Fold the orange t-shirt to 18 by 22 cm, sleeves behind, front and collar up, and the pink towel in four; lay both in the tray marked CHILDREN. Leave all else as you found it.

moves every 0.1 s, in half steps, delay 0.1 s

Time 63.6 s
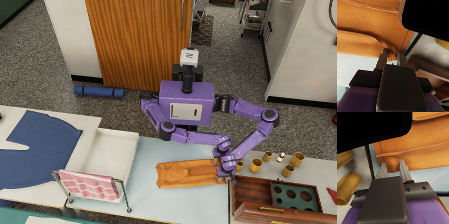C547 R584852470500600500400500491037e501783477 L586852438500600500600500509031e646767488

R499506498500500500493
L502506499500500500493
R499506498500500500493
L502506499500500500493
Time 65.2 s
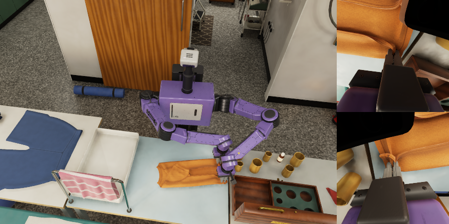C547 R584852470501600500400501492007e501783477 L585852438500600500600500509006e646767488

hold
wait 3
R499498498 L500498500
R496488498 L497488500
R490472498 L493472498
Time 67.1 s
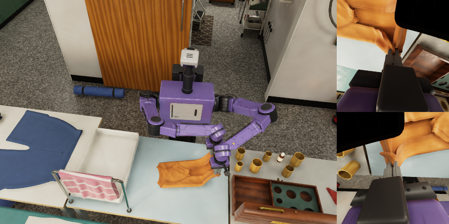C547 R568825469501600500400501492006e482766474 L570825437500600500600500509006e635752485

R441462493 L442460495
R439466494 L439466494e453480480
R437468494502500499500 L438468493499500498500e449482478
R435474495 L437474494500500497500
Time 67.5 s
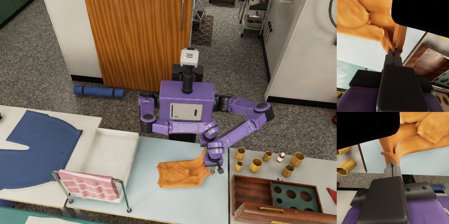C547 R559819468501600500400501492006e475763474 L561819436500600500600500509006e629749483

R432478495502500496500e425502502 L434478494500500494500
R432484495502500493500 L434484494502500493500
R431490494502500493500 L434490494501500492500
R431496494502500490500 L434494494499500490500
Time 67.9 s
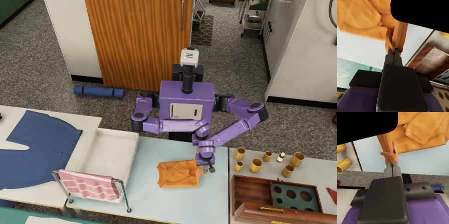C547 R548815467504600500400504491006e462762474 L551815435503600501600497509006e618746479

R434500494502500490500e418522513 L434500494499500490500
R439502494502500490500e424528513 L441502496499500490500
R448506495501500492500 L448506495501500492500
R459506496502500493500 L459506496499500493500
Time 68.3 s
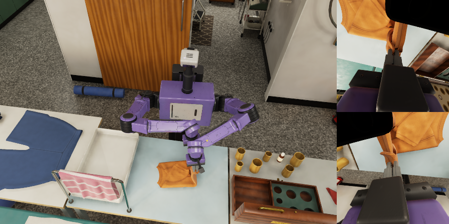C547 R535814466510599501401510491006e445766477 L538814434510599501599490509006e602744476

R470506499 L472508498500500494500
R483504499500500497500 L483504499
hold
hold
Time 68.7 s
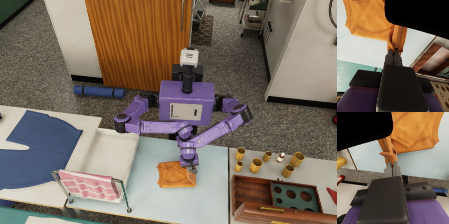C547 R530815466513599502401513491006e441768478 L534815433513599501599487509006e597744475

R500500500
hold
hold
hold
hold
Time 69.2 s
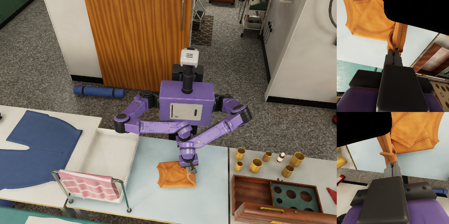C547 R530815466513599501401513491006e440768479 L533815433513599501599487509006e597744475

hold
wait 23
R492502499502500499500 L493502498500500497500
R483506499500500497500 L485506497
R472510498500500494500 L472512498500502494500
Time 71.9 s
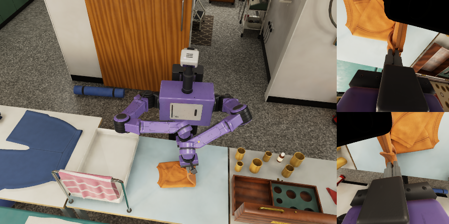C547 R530816466514599502401514491006e439769479 L533815433513599501599486509006e596745474

R461514497501500492500e455530518 L463516497501502492500
R453520498502500490500e446540523 L455520497501500489500
R449526496502500490500 L451526495501500489500
R448530495502500490500 L448530495499500487500
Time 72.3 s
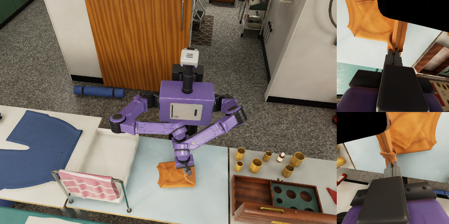C547 R523818465519598502402519491006e430774483 L527818433518598502598482508006e586747473

R449534496501500489500 L451534495499500487500
R452536497502500487500 L454538495498500489500
R455540497501500489500 L456540496499500490500
R458544497502500490500e453544541 L459544496499502490500
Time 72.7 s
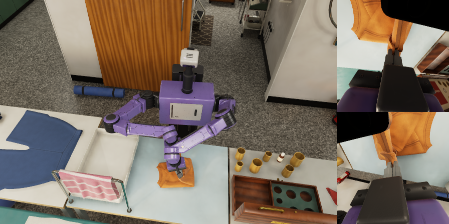C547 R516823465524597502403524491006e423779488 L519823432525597502596475509006e576751473

R461546497501500492500 L462546496501502492500
R463550497501500492500 L465550496501502492500
R466550498501500492500 L468550496501500492500
R469554498502498493500 L470554496499500493500
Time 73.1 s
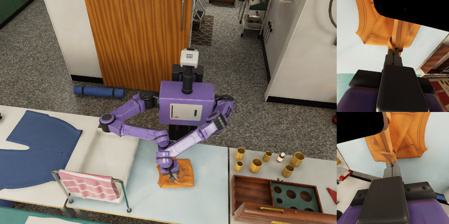C547 R508832464531595503405531492006e414787497 L512832431531595503595469508006e563761473

R472554498500500494500 L473556497499500493500
R477552498e482530529 L479554497e472554498
R483548499500500497500 L485548497e482550494
R489538499 L489538499e492540494
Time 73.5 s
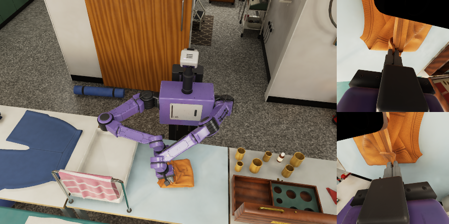C547 R504840464533594504406534492006e411791501 L508840431534594503594466508006e557768474

R492528499 L493528498
R494516500 L497516500
hold
hold
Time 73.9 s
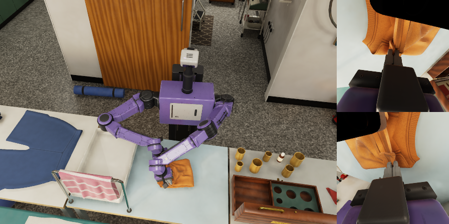C547 R502846463534594504407534491006e410794503 L506846431534594503594466508006e556774473

L500500500
hold
hold
R497492500500500500529 L500492500500500500528
R494482500 L500482500
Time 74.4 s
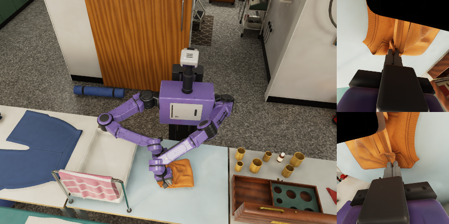C547 R502846463534594504406534491008e410794503 L506846431534594503594466508006e556774473

R487468498 L501466502
R483458496500498500500 L503454503500498500500
R481452493497486503500 L508448506498486501500
R481454490495474504500 L515448508495474504500
